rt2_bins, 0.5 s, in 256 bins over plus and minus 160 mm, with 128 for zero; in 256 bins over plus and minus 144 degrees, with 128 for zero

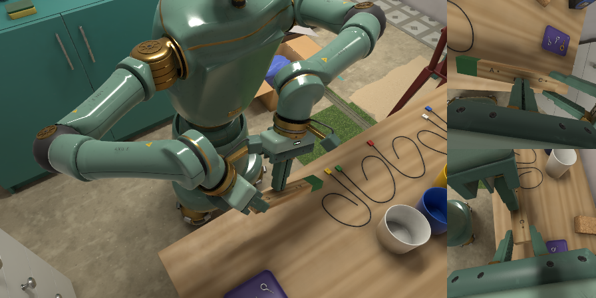R 555 -255 121, 26 51 -82, 95 0 30, 31. L 550 -189 117, 28 -31 -91, -11 -95 30, 2. Camera 763 -489 699, -48 36 -80, 59 81 0

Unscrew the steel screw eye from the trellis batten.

0 128 128 128 128 128 128 205 128 128 128 128 129 128 203
